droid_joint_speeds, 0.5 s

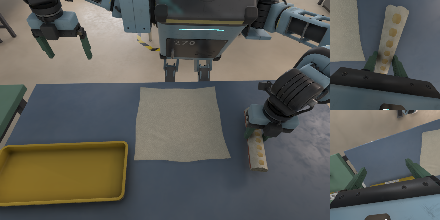R joints 37 112 21 114 121 -101 31, 372 -427 193, 0 0 -100, 0 100 0, 110. L joints 136 31 -95 90 101 -91 51, 562 153 55, 0 0 -100, 13 99 0, 42. Torso joints 306. Base. Camera 840 -121 557, -59 -1 -81, -3 100 1

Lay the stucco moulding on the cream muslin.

[0.00, 0.00, 0.00, 0.00, 0.00, 0.00, 0.00, 0.00, 0.00, -0.23, 0.11, -0.05, 0.02, -0.07, -0.42, 0.72, 0.000, 0.000, 0.000, 0.000]
